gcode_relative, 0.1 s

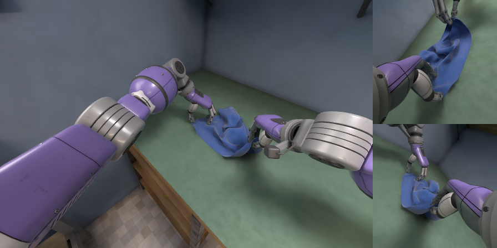R 504 -168 74, 20 3 -98, 97 14 21, 0, tips 15 42 123, 21 55 125, 4 52 124, -12 49 122. L 657 -11 17, 0 -1 -100, -4 100 -1, 46, tips 15 -16 124, 21 -77 125, 4 -77 125, -12 -78 122. Base. Head 5 42. Camera 197 7 410, 74 7 -67, 9 -100 0

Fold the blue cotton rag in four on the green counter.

T2 G91 G1 X0.0 Y0.0 Z-1.0 A0.0 B0.0 C0.0 S46.3
